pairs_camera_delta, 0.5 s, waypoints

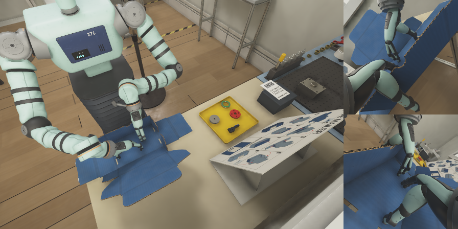R -182 164 716, 7 57 82, 89 -40 21, 81, tips 14 -9 102, 18 89 104, 4 89 105. L -150 75 776, 3 57 82, -37 -76 54, 81, tips 13 11 103, 18 -89 104, 3 -88 105. Base. Camera 1463, -4 -58 -81

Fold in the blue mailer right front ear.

R: position x=-2 y=+5 z=+5 rotation rx=-0.1 ry=-0.7 rz=+0.5 grip=-10 thumb thumb_x=+1 thumb_y=+2 thumb_z=+0 index index_x=+0 index_y=+0 index_z=+0 middle middle_x=+1 middle_y=-8 middle_z=+1 | L: position x=+1 y=+5 z=+8 rotation rx=+0.4 ry=+0.0 rz=+0.3 thumb thumb_x=+0 thumb_y=-1 thumb_z=+0 index index_x=+0 index_y=+0 index_z=+0 middle middle_x=+0 middle_y=-2 middle_z=+1 | base forward=+0 left=+0 turn_left=+0.0
